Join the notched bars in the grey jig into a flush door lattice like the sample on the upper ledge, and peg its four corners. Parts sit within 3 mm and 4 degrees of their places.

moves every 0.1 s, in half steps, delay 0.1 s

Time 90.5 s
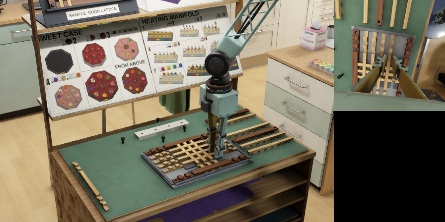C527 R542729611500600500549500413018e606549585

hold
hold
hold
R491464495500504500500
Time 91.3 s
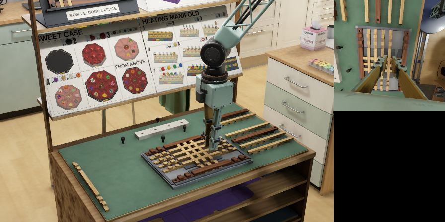C527 R533719607500600500535500406018e607546580

R415498454500538500500
R412500456500538500500
R415502454498538501500
R413502455500536503500
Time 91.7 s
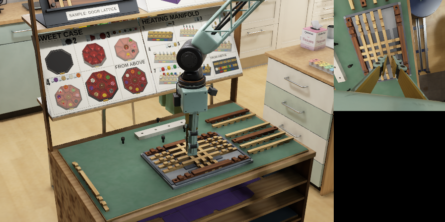C527 R515719597502600500508500400018e597554574

R415502456501536504500
R413500455499538506500
R417502457498538504500
R415500456498536504500
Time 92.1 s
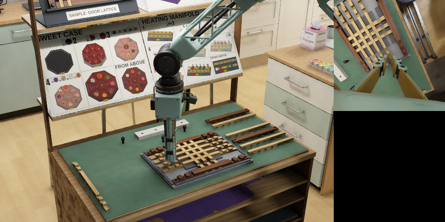C527 R497719588501600500480501402018e587562569

R415502456500536503500
R416500455500536503500
R416500455500538503500
R416502455498538504500
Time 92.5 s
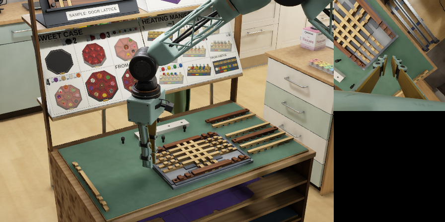C527 R479718578502600500454501411018e577572564

R415502456499536506500
R415502456501536504500
R415502454500538503500
R415502456500538503500
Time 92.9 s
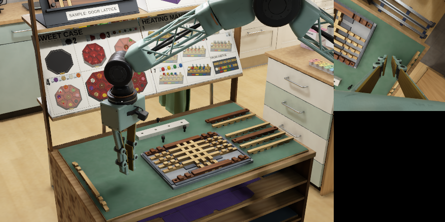C527 R461718568502600500432502427018e567585558

R415502456499536506500
R416506458499534506500
R424514462500532503500
R447526474500522503500
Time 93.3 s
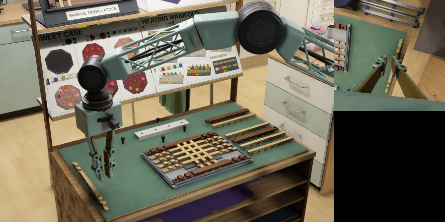C527 R444719560502600500415502447018e557604553

R474532488499510506500
R492524499499504506500
hold
R500504500
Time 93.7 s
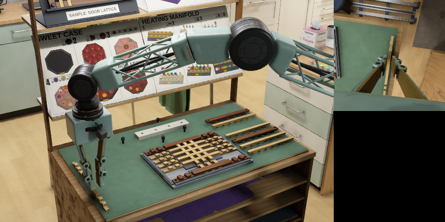C527 R441724558501600500412501452018e554609552

R501500502
hold
hold
hold
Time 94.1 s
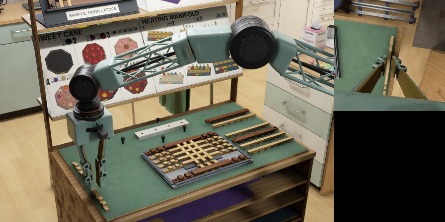C527 R441724558500600500412500452018e555608553

hold
R500520500
R500538500
R500542500
R500526500
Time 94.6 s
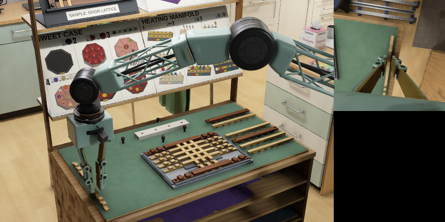C527 R441729558500600500412500452018e554611553

R500512500
hold
hold
R500498500500500500482
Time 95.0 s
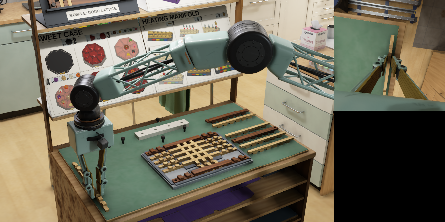C527 R441731558500600500412500452018e553611553

hold
hold
hold
hold
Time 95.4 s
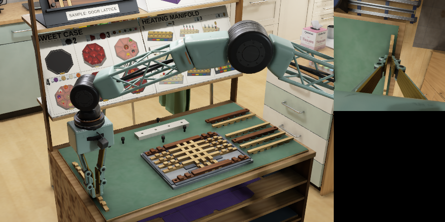C527 R441731558500600500412500452011e553611553

hold
R501460502500498500500
R509424505500496500500
R541424518500484500500
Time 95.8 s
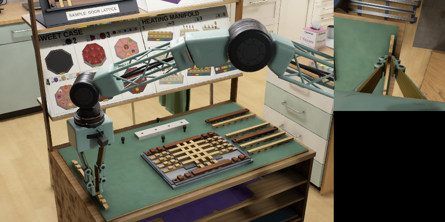C527 R441724558500600500413500450011e555607553

R570464531499470498500
R586490538499464498500
R590494540500462497500
R592498539500462497500
